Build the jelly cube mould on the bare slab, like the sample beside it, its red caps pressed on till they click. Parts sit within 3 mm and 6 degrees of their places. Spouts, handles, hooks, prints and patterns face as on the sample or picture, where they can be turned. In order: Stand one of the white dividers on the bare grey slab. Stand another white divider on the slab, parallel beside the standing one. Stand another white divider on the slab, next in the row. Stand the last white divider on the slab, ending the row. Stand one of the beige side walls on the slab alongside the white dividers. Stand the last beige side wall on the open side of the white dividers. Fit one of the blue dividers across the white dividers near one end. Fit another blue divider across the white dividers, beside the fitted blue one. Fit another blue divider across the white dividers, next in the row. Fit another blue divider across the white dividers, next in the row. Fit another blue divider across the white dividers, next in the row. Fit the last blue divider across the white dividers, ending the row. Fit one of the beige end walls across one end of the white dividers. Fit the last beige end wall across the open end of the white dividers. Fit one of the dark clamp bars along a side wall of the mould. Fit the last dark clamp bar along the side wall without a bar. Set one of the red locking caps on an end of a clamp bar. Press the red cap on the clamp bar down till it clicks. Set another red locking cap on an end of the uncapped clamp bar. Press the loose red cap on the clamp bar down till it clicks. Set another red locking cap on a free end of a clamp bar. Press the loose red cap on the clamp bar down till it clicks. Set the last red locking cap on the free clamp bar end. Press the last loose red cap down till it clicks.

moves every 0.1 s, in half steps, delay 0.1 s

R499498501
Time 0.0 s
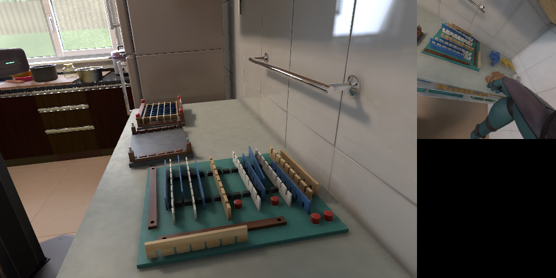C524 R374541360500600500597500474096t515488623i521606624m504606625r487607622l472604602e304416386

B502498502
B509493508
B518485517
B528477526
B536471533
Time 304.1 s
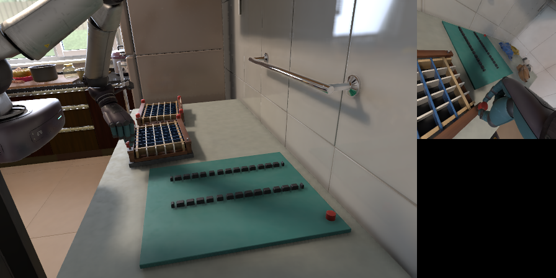C524 R427586449503600498569497428007t516529625i516559626m506544568r490540561l480538557e443472422

R499516499
R500496497
R499488496
hold
hold
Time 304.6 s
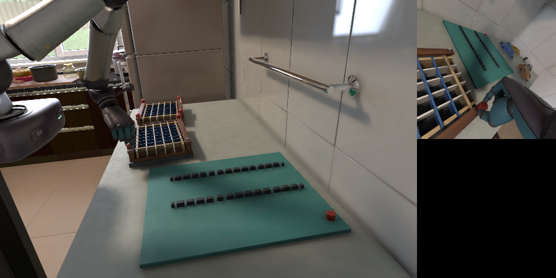C524 R427587449503600498569497428007t516529625i516559626m506544568r490540561l480538557e444473422

hold
hold
R500490497
R500484497
R499484499
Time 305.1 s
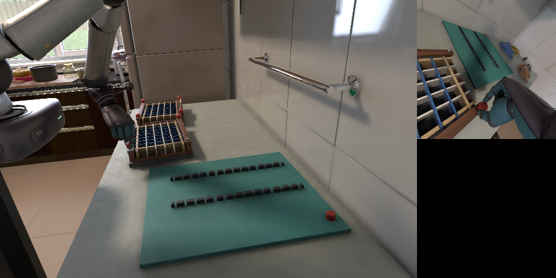C524 R427586449503600498569497428007t516529625i516559626m506544568r490540561l480538557e443473422

hold
hold
hold
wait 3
R500502497
R500506497
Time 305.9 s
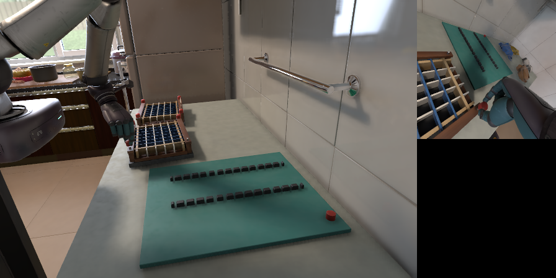C524 R427584449503600498569497428007t516529625i516559626m506544568r490540561l480538557e443471421

R500510497
R499512499
R499514499
R499516499
R499516499
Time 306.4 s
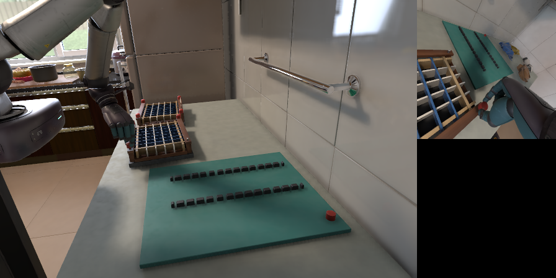C524 R427586449503600498569497428007t516529624i516559626m506544568r490540561l480538557e443472422

R500514497
hold
hold
R500498497
hold
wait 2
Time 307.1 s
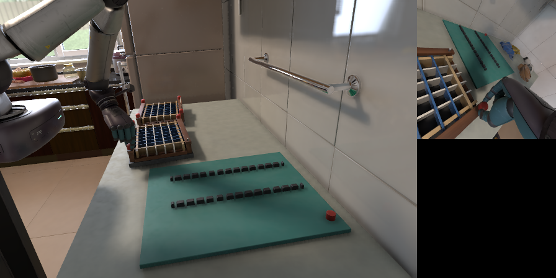C524 R427588449503600498569497428008t516529625i516559625m506544568r490540561l480538557e444474423

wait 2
R499502496t501511497i502490497l500499501
Rt500503499i500498499l500500501
Rt500499500i500502500l500501500
R499500496t500497500i499504500l500501500
R497488497501500501500t500495500i499509500m500500501r500500501
R499476499501500504500m500500502r500500502l500500501
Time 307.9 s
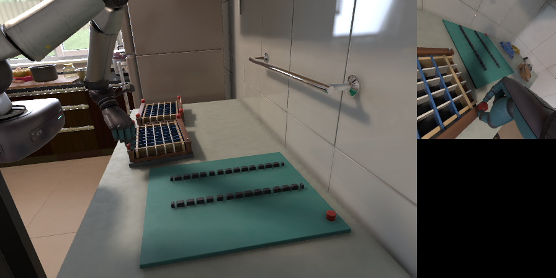C524 R427588449503600498569497428011t516526625i516560625m506544568r490540560l479538557e444474423

R497468500503500506500t500498500m500500505
R497468500503500506500t500503500m500500505r500500502
R497476500r500500502l500501501
Ri500499500r500500502
R499494499r500500502
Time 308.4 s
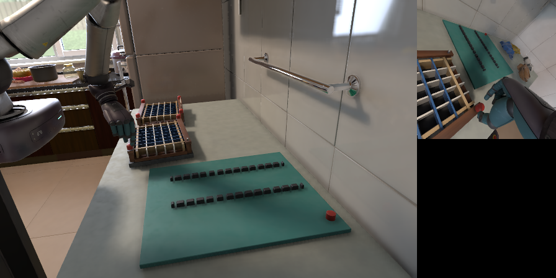C524 R427584449500600500569500428016t516525625i515568625m507543573r490540563l479538558e443470419

Rm500500501r500500502l500500501
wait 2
Rt499506500i500495500
R499500499
R499502499t500506500i501495500
Rt500505500i501494500
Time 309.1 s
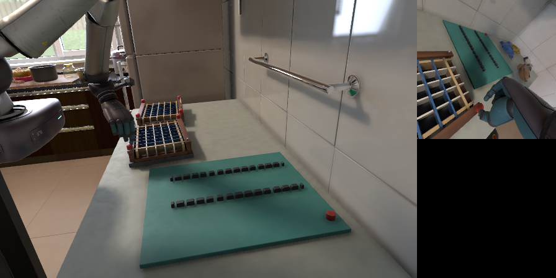C524 R427583449500600500569500428009t515530625i515564626m507543574r490540566l478539560e443469419

R499504499t500505500
Rt500505500i500495500
R497504497t500506500i500495500
R497504497t500505500i501495500
R499506496t500506500i501494500
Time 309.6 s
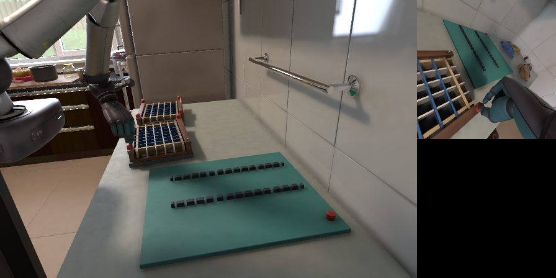C524 R427584449500600500569500428000t515537625i516557626m507543574r490540566l478539560e443470419

R500508497t500504499i501496499
R500512497t500509497i501491497m500500498r500501499l500501498
R500516497t501508497m500500497r500500498l501500497
R499520496m500500497r500500497l501500497
R499524496m500500497r500500497l500501498
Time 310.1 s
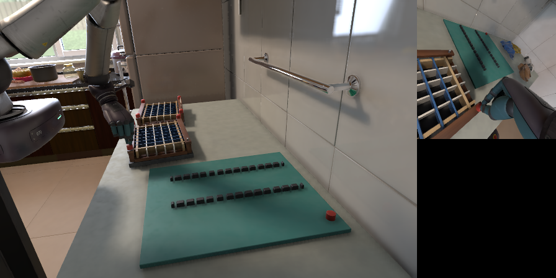C524 R427585450500600500570500428000t514541625i517552625m507544572r490540565l479539558e443471420

R499528496i501494498m500500497
R499532496r499501498l500501499
R499538496
R500500497
hold
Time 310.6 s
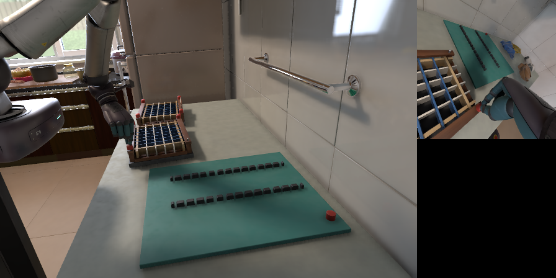C524 R426585450501600500570500428000t515540625i517552625m507544569r490541561l479540556e443471420

hold
hold
hold
hold
R499476496
R499456496
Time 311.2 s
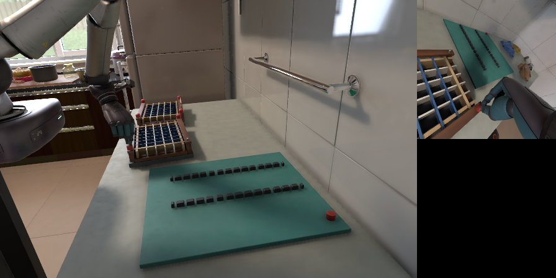C524 R427585450500600500569500428000t514540625i517551625m507544569r490541561l479540555e443470420

R499454496t501509497i501493497l500500499
Rt501510497i501492497m500500499r500501499
Rt501511496i501491496m500501498r500501498l500500498
Rt502512496i502489496m500501498r500501498
Rt502513495i502488495m500501498r500501498l501501498
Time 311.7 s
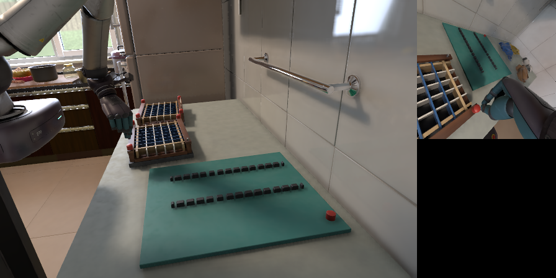C524 R427579449500600500569500428000t514542624i517552625m507544568r490542560l478540554e441465417

Rt502513495i502487495m500500498r500501498
R501498496m500500498l500501499
R517496486500498500500t501504498i501496498m500499501r500499501l500500501
R541496472500494500500t500486500i499513501m500499505r500500503
R573498454500490500500t500474500i498525501m500500506r500499504l500499504
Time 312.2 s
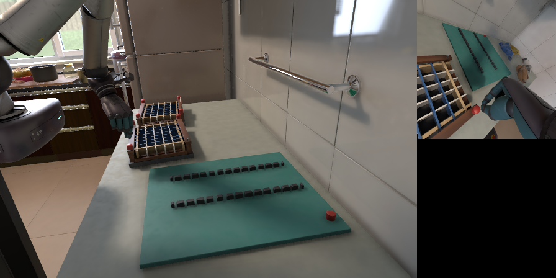C524 R428579449500600500570500428000t514541624i517552625m507544566r490542558l478541553e441465416

R599500438501486499500i498524500l500499503e504480409
R618502427500484497500t500485500i499515500m499501503r500500502e501480398
R626502422500482497500r500500502l500500502
R629502419500482497500i500501500m500499503r500500502
R630502417500482497500m500500501r500500502
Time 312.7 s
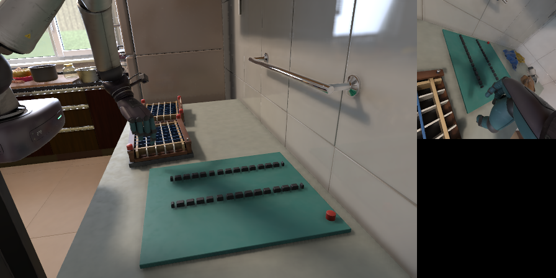C524 R447579437500600500576500435030t514516624i515578626m506544572r490542563l478540557e441461400

R630502417500482497500t500501500m500500501r500500502l501500501
R630502417499482499500i500499499m500500501
R633502417499482499500i500499500r500499501e487500421
R633502417499482499500l500499501e490506427
R633502417500482497500r500499501e495512431
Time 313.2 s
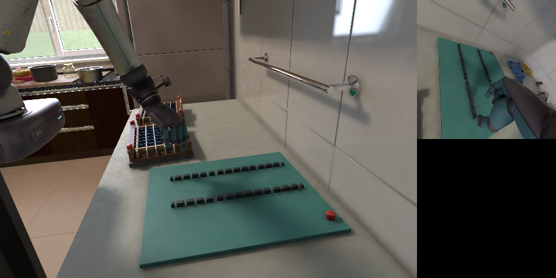C524 R473580422501600499583499445029t515517624i515577625m506544574r490541565l479540558e438459383

R632502419500482497500e498514439
R630502417500482497500e501520445
R632502419500482497500
R630504417500482497500
R632502419499482496500
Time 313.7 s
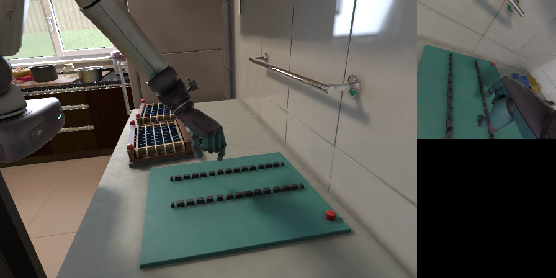C524 R498581407501600500589499455029t515517624i515577626m506544574r490540566l478539559e437462371

R632502419500482497500
R632502419500482497500e518548464
R632506421500484497500e525558466
R632512421500484497500e531570468
R632520424499488496500e536584474
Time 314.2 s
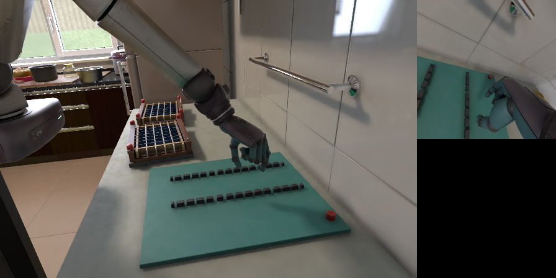C524 R524582391502600499594498466029t515517624i515577626m506544574r490540566l478539559e440469364

R629528427500490497500
R623534433500492497500
R615536439
R602538446
R591538455
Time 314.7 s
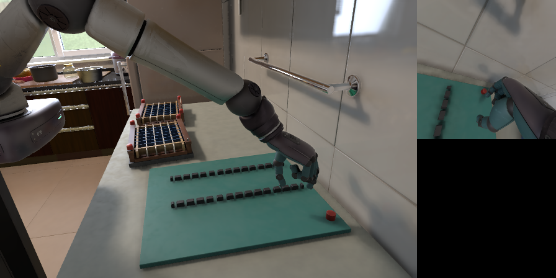C524 R548587378503600499596497472029t515517624i515577626m506544574r490540566l478539559e447487360

R576536462
R565532471
R551526477
R538520481
R522514488
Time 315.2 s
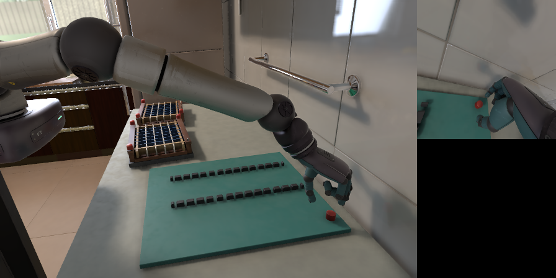C524 R562594371503600500596497472029t515517624i515577626m506544574r490540566l478539559e452506362

hold
R503502497
hold
hold
hold
hold
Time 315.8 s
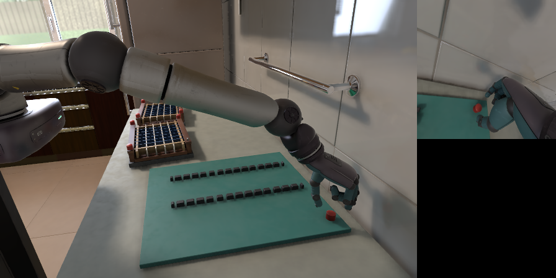C524 R564595370503600499596497472029t515517624i515577626m506544574r490540566l478539559e454511364

hold
hold
R497498503
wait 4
R496510501t500505500i500494500
R494524503497498500500
R494536503i500493500
R497538503t500504500i500493500
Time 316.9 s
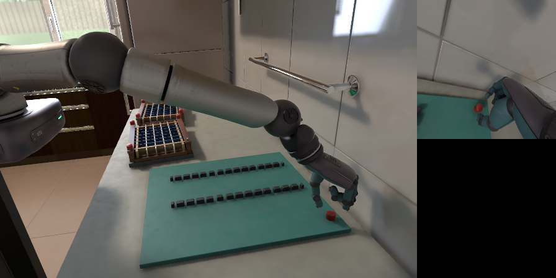C524 R564597370503600499596497472023t515520624i515573626m506544574r490540566l478539559e454512364

R499526501500500500500t500504500i500493500
Rt500504500i500493499
R497506500t500504500i500493500
Rt500504500i500494500
Rt500504500i500495500
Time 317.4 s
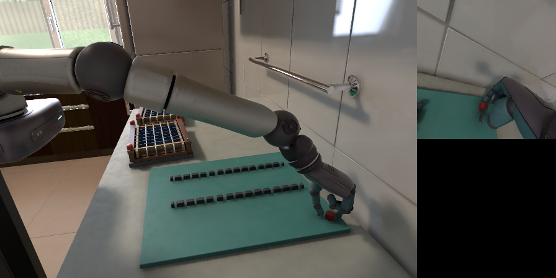C524 R564602370503600499596497472013t515525624i515563625m506544574r490540566l478539559e454515365

Rt500505500i501493500
Rt501504499i501494498m500500499
R497498500t501510498i502489496m500500497r500500497l501500498
Rt502515496i503486494
Ri502487495m500500497r500500497l501501497
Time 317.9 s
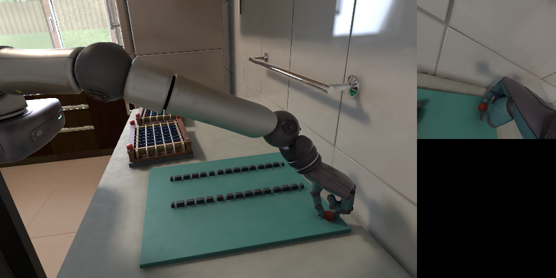C524 R564602370503600499596497472009t515527625i516558626m506544573r490540565l478539559e454515365

Rt502517495i502486495m500500497r500500497
Rm500500497r500500497l501501498
Rl501499500
hold
Rt501515496m500500499
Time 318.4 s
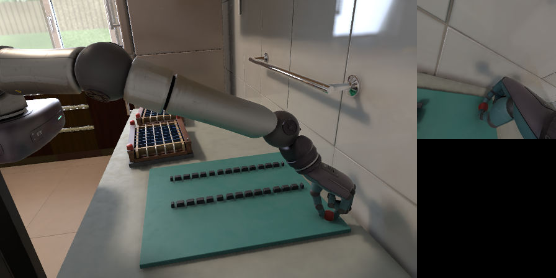C524 R564602370503600499596497472008t515529624i516558626m506544569r490540561l479540555e454515365

Rl501499501
hold
Rl501499501
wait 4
R496476501
R489454506
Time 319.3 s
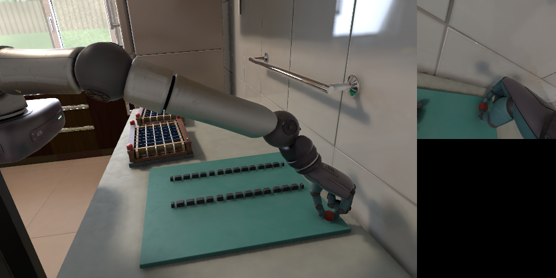C524 R564602370503600499596497472008t515528624i516558626m506544568r490540561l480538557e454515365

R461432520
R427424535
R396424550
R379430556
R370440566
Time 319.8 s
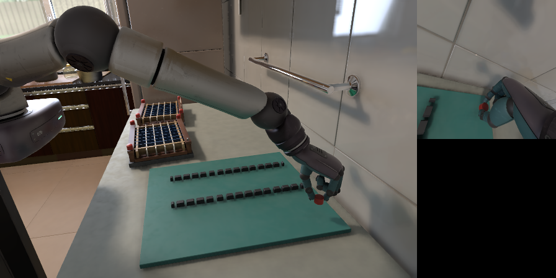C524 R557591375504600499596496472008t515529624i516558626m506544568r490540561l480538557e451499361

R370448574
R374462590
R381474602
R389488615
R394494621
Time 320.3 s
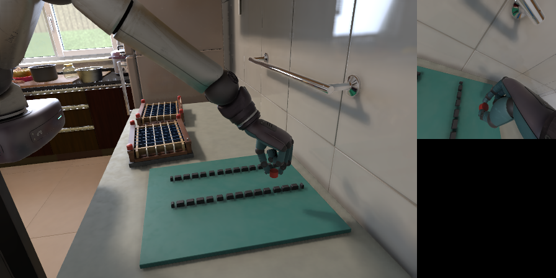C524 R533582389504600499596496472008t515529624i516558626m506544568r490540561l480538557e443475363

R397498623
R399498625
R400500623e504480554
R400500623e507486556
R399500622e509492559
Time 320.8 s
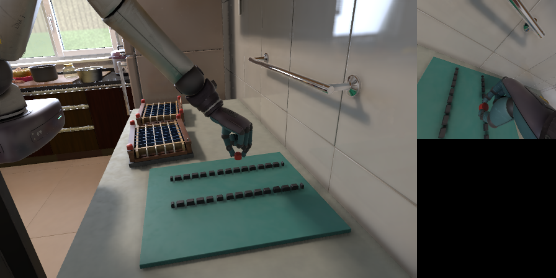C524 R514581413504600499596496472008t515529624i516558626m506544568r490540561l480538557e442467374

R399500622e510494565
R400498620e510498571
R401498619e511502575
R406498615
R411500609
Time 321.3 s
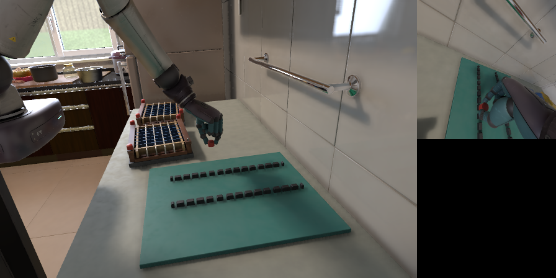C524 R496581436504600499596496472008t515529624i516558626m506544568r490540561l480538557e443465386

R420500597
R428500586
R438502573
R446506562
R460512547
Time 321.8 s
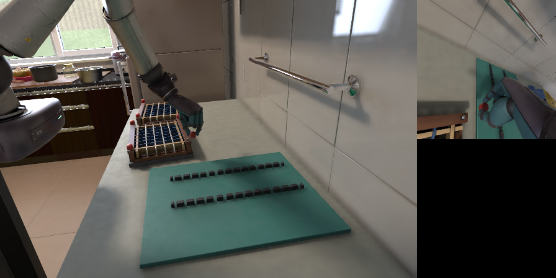C524 R481581455503600499596496472008t515529624i516558626m506544568r490540561l480538557e445467400

R471516533
R483514517
hold
hold
hold
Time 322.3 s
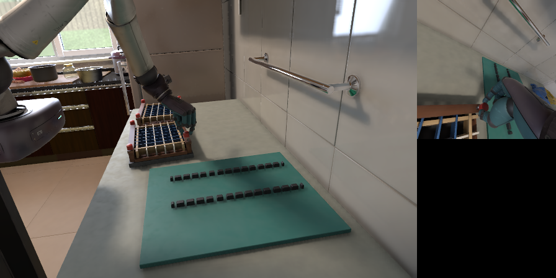C524 R475584462503600498596496472008t515529624i516558626m506544568r490540561l480538557e446469406

R499500499
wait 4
R499498496
hold
hold
R500498497
hold
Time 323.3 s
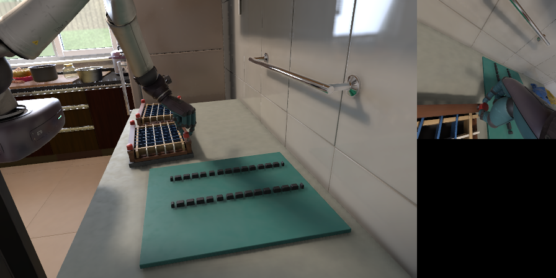C524 R475584462503600499596497472008t515529624i516558626m506544568r490540561l480538557e446470406

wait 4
R500500500
R501502501
R504506504501500501500
R506510503
R504512501
R500514500
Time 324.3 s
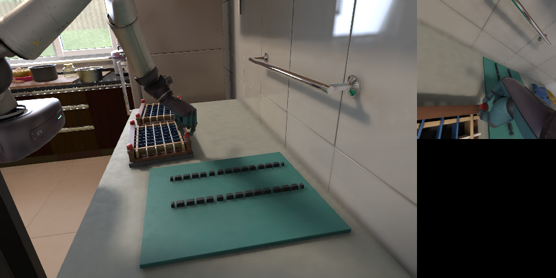C524 R476585462503600499596497472008t515529624i516558626m506544568r490540561l480538557e446470406

R499514499e510516501
R497514497
hold
hold
hold
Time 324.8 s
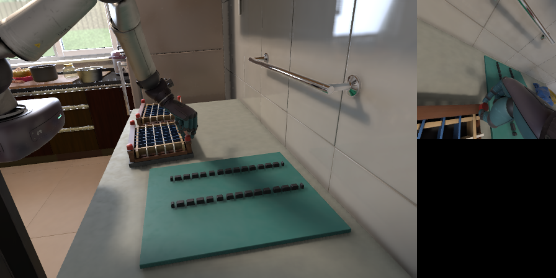C524 R476588462502600499596497472008t515529624i516558626m506544568r490540561l480538557e448473407

R499502499t501513496i502487495l500499501
Rt501506499i501494498
Rt500499500i500501500l500501500
R499500499t500498500i500503500l500501499
R497490497501500501500t500496500i499504500
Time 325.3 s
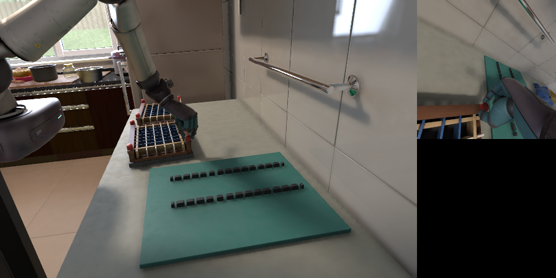C524 R476588463503600499596497472010t514527624i516559626m506544568r490540561l479538557e448473407

R496478496t500495500i499510500m500500502r500500502l500500501
R494468494501500504500i499508500m500499503r500500503
R494466494t501501500i500505500m500499504r500501503
R496474496t501503500m500499503r500500502l500500501
R496486496501500501500m500500502r500500502
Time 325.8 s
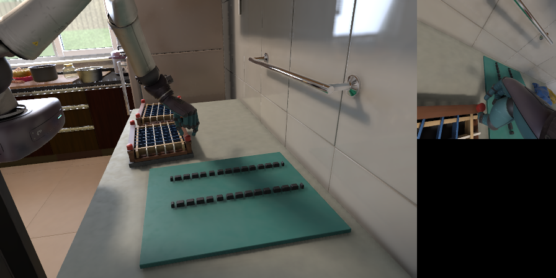C524 R476584462501600500596499472017t515524624i515568626m506543572r490541563l479538558e447470405

Rm500501502r500500502l500501501
hold
Rr500500501l500501501
hold
Rt500505500i500494500
hold
R499500499t500505500i500494500
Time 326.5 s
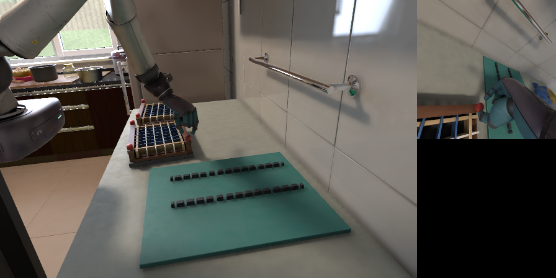C524 R475583462500600500596500472014t515527624i515567626m507544574r490540566l478539559e446469404

R499502499t500504500i501494500
Rt500504500i501494500
R500504497t500504500i501494500
Rt500504500i501494500
R500504497t500504500i501494500
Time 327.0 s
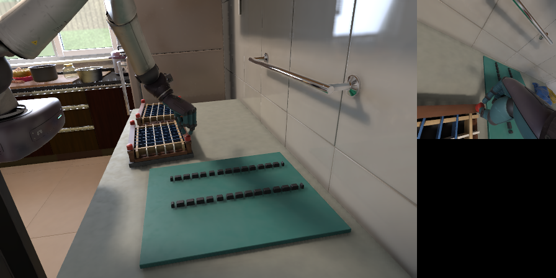C524 R475584462500600500596500472002t515534624i516557626m507544574r490540566l478539559e446469404

R499504499t500505500i500495499
R499506499t500505500
R499510499t500505500
R497512497t500503499i500499500
R497516497t500504499
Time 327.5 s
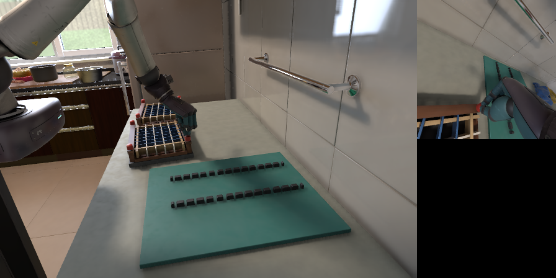C524 R476585462500600500596500472000t515538625i517550625m507544574r490540566l478539559e447470405

R497520497t501509497i502489496m500500499r500500499l501500499
R497524497m500500497r500500497l501500497
R497528497
R497532497m500500497r500500497
R497538497m500500497l500501498
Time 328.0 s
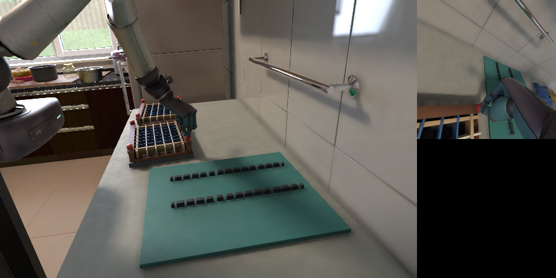C524 R476585462501600501596499472000t515538625i517549625m507544571r490540563l479539557e447471405

R497542497
R501500501500500500500r499501499
hold
hold
R500502500
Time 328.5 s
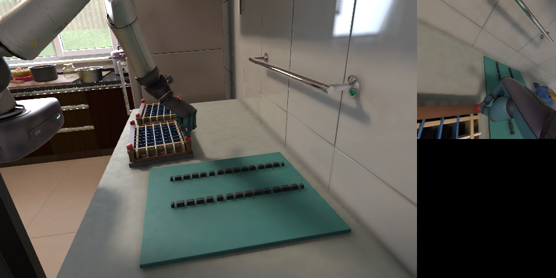C524 R476585462501600501596499472000t514537625i517548625m507544569r490541561l479540555e447471405

Rr500500499
hold
R499496499
R499476499
R499458499t502505499i500501500
R497456497t501506499m500500502r500500502l500499502
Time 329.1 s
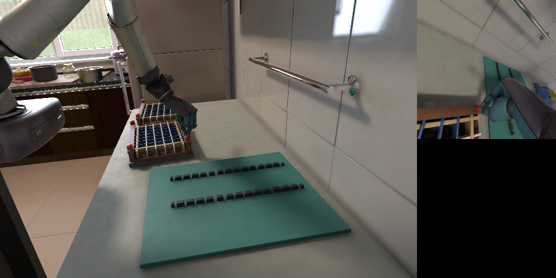C524 R476584462501600501596499472000t514538625i517548624m507544569r490541561l479540555e446470405

Ri500499500m500500503r500500503
Rt501504499i499500500r500500503l500499503
Rt501503499i500502500m500500503r500500502
Rt502514495i502489496m500499500r500500499l501500500
Rt502517494i503485494m500500497r500500497l501501497
